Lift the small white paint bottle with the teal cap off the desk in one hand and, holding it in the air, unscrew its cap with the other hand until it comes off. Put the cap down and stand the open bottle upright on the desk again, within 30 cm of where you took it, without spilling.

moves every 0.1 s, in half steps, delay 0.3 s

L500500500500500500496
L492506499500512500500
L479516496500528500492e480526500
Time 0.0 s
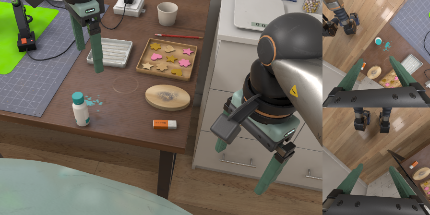C547 R536605315499600500443500582080e553556247 L465607383500600500444500583080e402560354

L468528493500548500500e468530493
L460538491500568500492e460526483
L457546489500582500500e460526479
L462550491500590500496e464524478
L473544495500584500500e475516484
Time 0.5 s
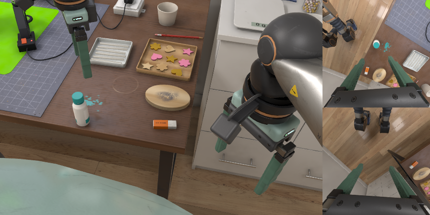C547 R536605315499600500443500582080e553556247 L458614382500600500484500599067e396565352

L481536497500572500496
L489528498500554502500
L496520499500534502496
L500512500500518500500
L500506500
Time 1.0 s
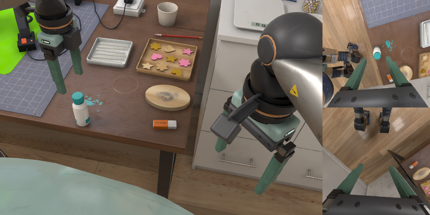C547 R536605315499600500443500582080e553556247 L453623380500600500544500590059e389570348

hold
hold
L500502500
L506512501
L513526502500500500494
L514538501
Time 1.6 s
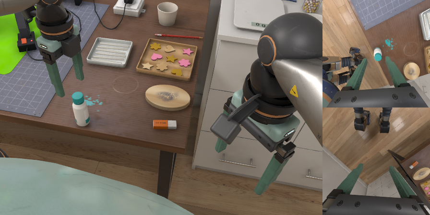C547 R536605315499600500443500582080e553556247 L453625380500600500551500586055e389570348

L511544502500500500492
L504536501
R498500502500502502500 L500524500500500500460
R486506513503508508500 L500512500500500500460
R468512528505516515500 L500504500502500500466
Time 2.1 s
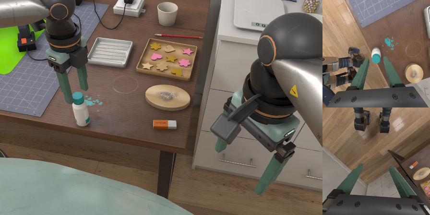C547 R536605315499600500443500582080e553556247 L455634381500600500551500586042e390572350

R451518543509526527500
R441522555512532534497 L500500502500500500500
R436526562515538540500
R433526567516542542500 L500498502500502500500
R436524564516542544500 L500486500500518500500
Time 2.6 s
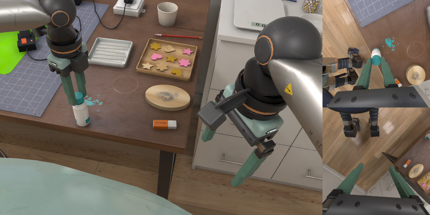C547 R525609325478597509465483592077e553561251 L455636381500600500551500586025e390572350

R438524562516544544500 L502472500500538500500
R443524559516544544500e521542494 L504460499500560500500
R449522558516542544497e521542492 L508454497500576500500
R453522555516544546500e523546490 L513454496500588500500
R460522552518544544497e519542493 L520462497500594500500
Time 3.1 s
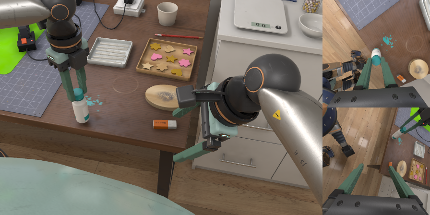C547 R509615340453582533509467594077e557573252 L456631381500600500572500570026e391573351

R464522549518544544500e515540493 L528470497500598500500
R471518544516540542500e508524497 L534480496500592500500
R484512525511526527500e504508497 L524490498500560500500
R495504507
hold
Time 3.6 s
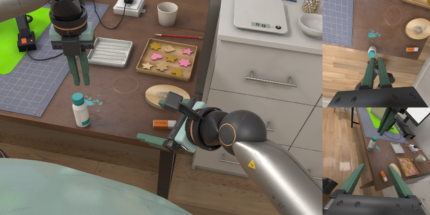C547 R498621355445551566560470574073e561583251 L463621380500600500599500485000e397584359

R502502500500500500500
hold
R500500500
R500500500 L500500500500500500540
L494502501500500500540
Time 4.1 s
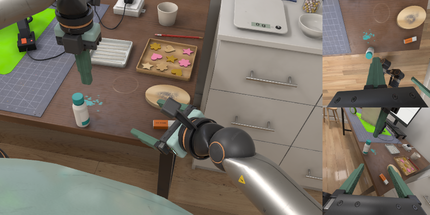C547 R498621355445550567562470573073e561583251 L463621380500600500598500482000e399586360

L486504500500500500540
L478508500500500500539
L474514501
L476524500
L480532502
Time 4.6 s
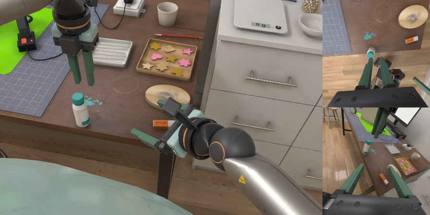C547 R498621355445550567562470573073e561583251 L460622380500600500598500482029e395581357

L488538500
L494538501500500500497
L498534500
L498530500500500500496
L498522500
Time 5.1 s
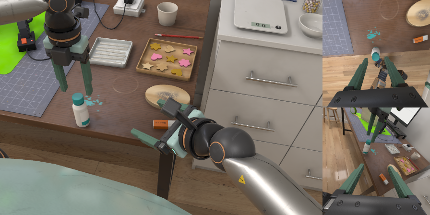C547 R498621355445550567562470573073e561583251 L456630380500600500598500481047e390575351

L500516500500500500460
L500508500500500500460
L500502500500500500466
L500500500
hold
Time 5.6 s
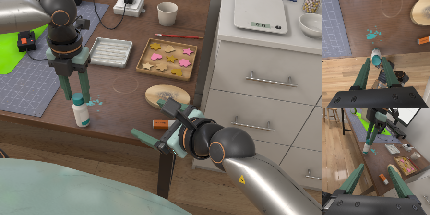C547 R498621355445550567562470573073e561583251 L455636380500600500598500481026e390575351

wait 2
R498502502501504504500
R497504507504508509500 L500498500
R494508511504514513500 L500482500500510500500
R495510515505518517497 L504462499500522500500
R491510516508520521500 L512444498500542500500
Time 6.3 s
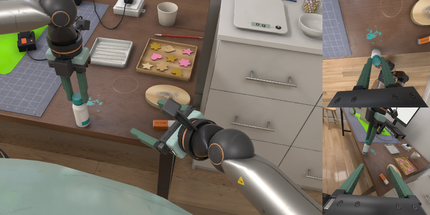C547 R497622356446546570566472569073e561583251 L455635380500600500598500480025e390575351

R493510517508522523500 L522434498500558500500
R494508511507516517500 L522452498500548500500
R499502506503508508500 L518480497500526500500
R499502504503504504500 L518494497500516500500
R499502504503504504500 L516496499500512500500
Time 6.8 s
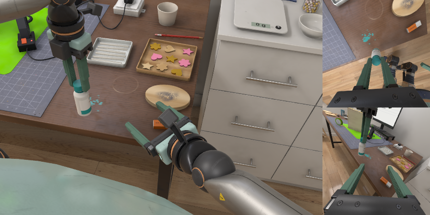C547 R495625360452533581581481556070e555574255 L460622379500600500584500446025e394580356

R498502502501504504500 L516496499500512500500
R500502502501504504500 L516496497500514500500
R501502504501504504500 L516496497500514500500
R499502504501504504500 L516496499500512500500
R498502502503504504500 L516496499500512500500
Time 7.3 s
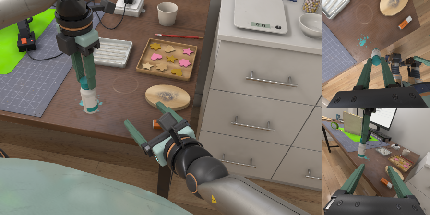C547 R495625361453531583583484553070e553572256 L464621379500600500577500436025e399587361

R498502502503504504500e487492506 L518496497500514500500e518512511
R501502504501504504500e487492506 L518496497500514500500e513496506
R499502506503508508500e487498508 L532496496500520498500e524494512
R496508511505514515500 L564500493500534498500e557500524
R494512513507518519500e489526518 L584502491500538500500e577500531
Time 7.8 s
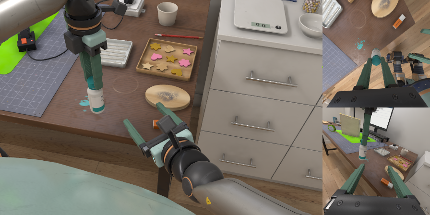C547 R495626362456528585586487549070e550570258 L469620378500600500568500426025e405591364

R496510513507520519500e497536515 L579504490500530500500e574500526
R498508511505516515500e502538510 L562502493502520498500e556500517
R497504507504510509500e503530506 L542502495
R499504504503506506497 L528502497500502500500
R498502502e506516499 L514500498
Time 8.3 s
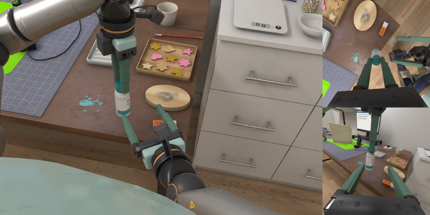C547 R494628365465518592593498536070e548577261 L486621376500600500547500412025e422591371

Re508512497
hold
L500500500
hold
hold
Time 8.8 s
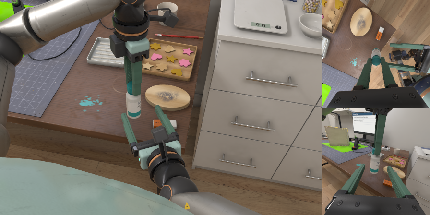C547 R494629366467516593594500533067e549581261 L490621376500600500546500411025e425592372

hold
hold
R494504511e499518504
R488508524500500500497e495536509
R482510536e485542517 Le498496498
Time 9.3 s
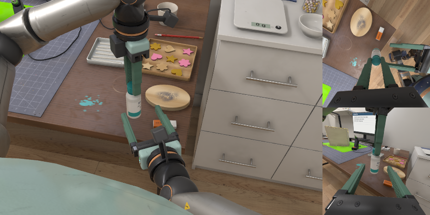C547 R494628366467516593594500533067e549581261 L490621376500600500546500411025e425592372

R479510544500500500496e477546520
R479510544e475542521
R484508537500500500496e476538514 Le502502500
R490504526e480526514
R495502517500500500460e487510506
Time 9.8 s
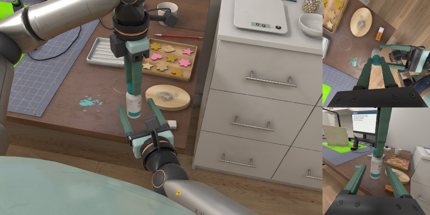C547 R489631375467516593594500533060e545592266 L490621376500600500546500411025e425591371

R495500509500500500460e492504503
R498500502500502502460e498502500
R500500500500502500461e502502498
R500500498500500500500e500498500
Re498498502
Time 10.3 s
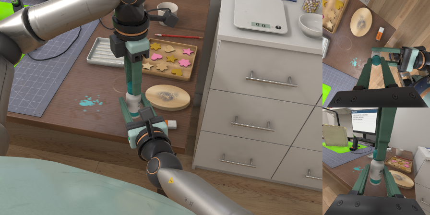C547 R488632380467515593594500533034e542596267 L490621376500600500546500411025e425591371

L500500502500496500500
L500500502500484500500
L502498502502464500500
L502498502502440500500
L500498502500422500500
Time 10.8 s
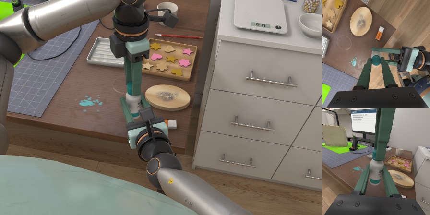C547 R488632380467516593594500534033e542596267 L490621376499600499549500413025e425591371

L500498502500400500500
L500498502500388500500
L500498502500384500500
Re502500500 L500498500500384500500e498494500
L502498500500384502500
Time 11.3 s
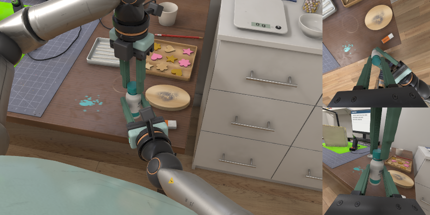C547 R488632380468516593594501533033e542595267 L490621376500600499596500471025e425591371

L502498500500382502500
L502496502500384500500
L500498502500382500500
L500498500500384500500
L500498500500384500500e498492498
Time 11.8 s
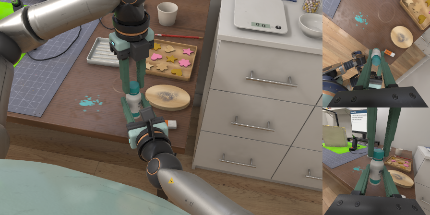C547 R488632380468516593595501533033e542595267 L490621376500600500570500571025e425591371

L500498500500382500500
L502498502498382500500
L502498502498386500500
L502498502500382500500
L500498500500384500500
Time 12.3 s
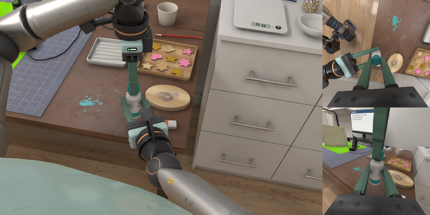C547 R488632380468516593595501533033e542595267 L490620376500600500470500595025e424590371

L500498502500384500500
L500498502500384500500e498492498
L502498502500382500500
L500498502500382500500
L500498502500382500500
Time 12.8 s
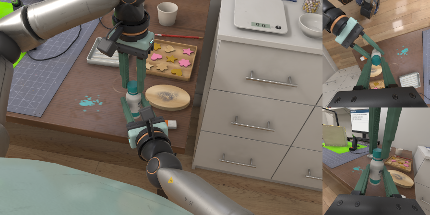C547 R488632380468516593595501533033e541595268 L490620376499600500402499518025e425589371

L500498502500384500500
L502496502500386500500
L502496502500404500500
L500496500502424500500
L500492500502456500500e498490498
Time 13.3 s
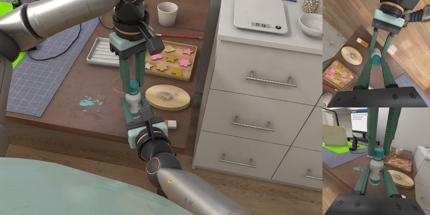C547 R488632380468516593595500533033e541595268 L490620376499600500438499422025e425589371

L500486500e496488499
Le502492500
hold
hold
L500500500
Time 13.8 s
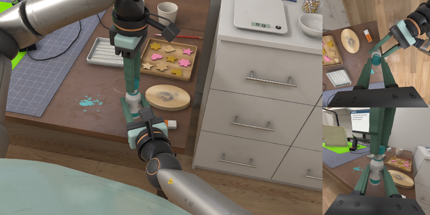C547 R487632379467516593594500533033e542595267 L490618376500600500470500405025e425587371

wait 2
L500492500
L496484503e498486498
L485482521500502500500e487486496
L471488542500504498500e475498494
R500504502 L456504561500514500500e470504493
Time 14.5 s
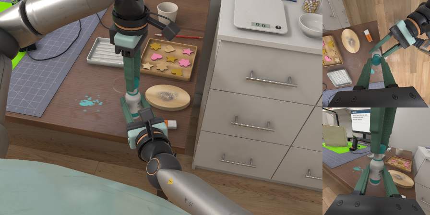C547 R488632379467515593594500533033e542595267 L490617376500600500469500405025e425586371

R498508502 L449518568500526500500
R498512500 L456542561500532500500
R500514500 L467564544502534500500
R502516500 L479582530502532500500
R500518500 L485594521502528500500
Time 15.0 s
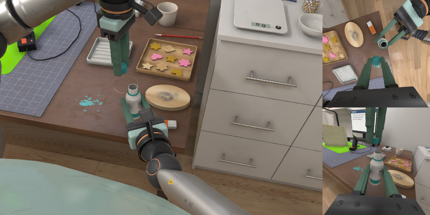C547 R487633380467515593594500533033e541597267 L480618390500600499456500410025e417588369

R500518500 L492600512500522500500
R500518500 L495598507500516500500
R500518500 L497582505
R500518500 L498564502502504498500
R500516498 L500546500
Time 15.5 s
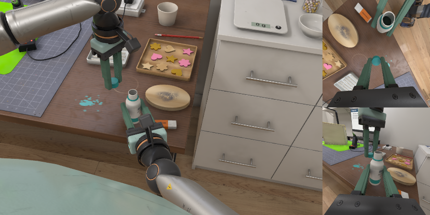C547 R487638380467515593594500533033e541602267 L475642396499600500435499424025e410592367

R500514500 L500530500
R500510500 L500520500
R500506500 L500514500
hold
hold
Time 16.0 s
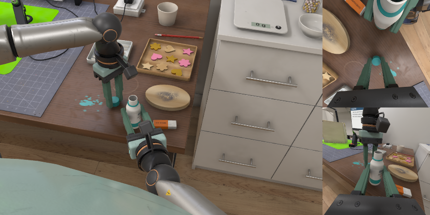C547 R488642380468515593594500533033e540606267 L475657397500600500432500427025e409593366

hold
R500504500 L500504500498500500519
R500506500 L500502500
R500508500 L500500500500500500500
R498506500 L500492500
R500508500 L500476500
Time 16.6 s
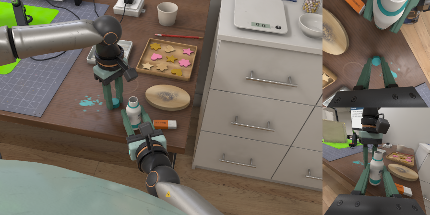C547 R488643379468515593594500533033e540607267 L475657397500600500432500427031e410594367

R500510500 L500458500
R500510500 L497438505
R500508500 L494422511
R500508500 L489420516
R500508500 L487430521
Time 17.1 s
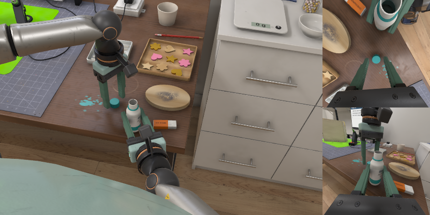C547 R488646380468516593594500533033e540609266 L475651397500600500432500426044e409593366

L490462514
L497490507
hold
hold
hold
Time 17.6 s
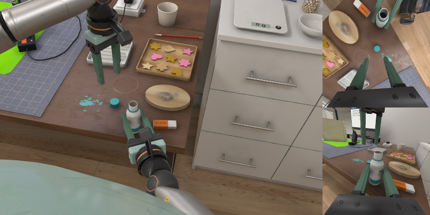C547 R488646380468515593595500533033e539611266 L472634401500600500432500426044e411591367

hold
R500504500498500500531
R500502500 L500500500
R500498500
R501496496
R505496483
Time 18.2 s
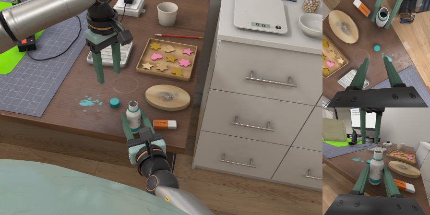C547 R488647380468516593595501533045e539610266 L472635401500600500432500426044e411591367

R512494467
R520482444
R526468426
R527452422
R524440429
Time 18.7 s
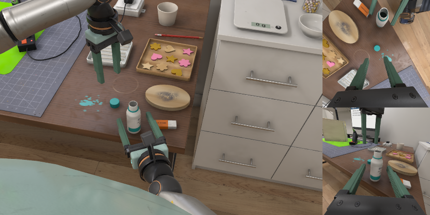C547 R490644372468516593595501533064e546605263 L472634401500600500432500426044e411591367

R519442446
R512454465
R505472485
hold
R500500500
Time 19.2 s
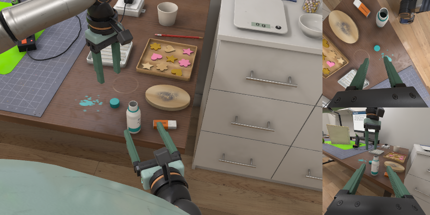C547 R496630355468516593595500533064e559590254 L472634401500600500432500426044e411591367

hold
hold
hold
hold
hold
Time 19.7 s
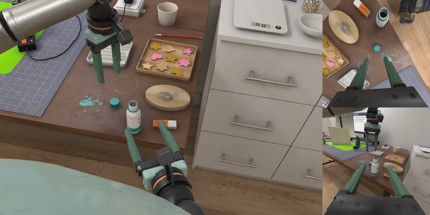C547 R496630355467516593594500533064e560589253 L472634401500600500432500426044e411591367

hold
hold
hold
hold
hold
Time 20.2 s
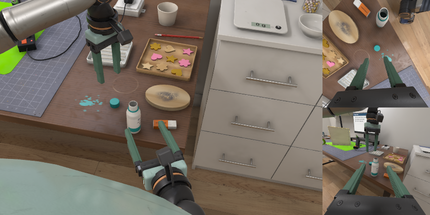C547 R496630355467516593594500533064e560589253 L472634401500600500432500426044e411591367

done
